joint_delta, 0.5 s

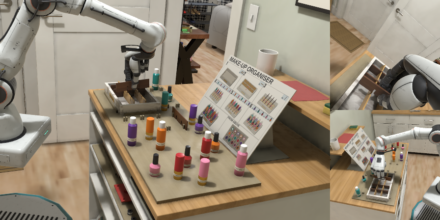R joints -19 20 91 12 94 -140, 504 305 103, -1 6 -100, -48 88 5, 0, tips 21 55 176, 33 77 178, 9 75 178, -14 61 80, -31 59 73. Torso joints 361. Camera 702 -1221 668, -3 92 -40, 99 7 8

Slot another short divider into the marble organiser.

R497553459474542504500t500509497i499496498m499495498r500500500l501499501
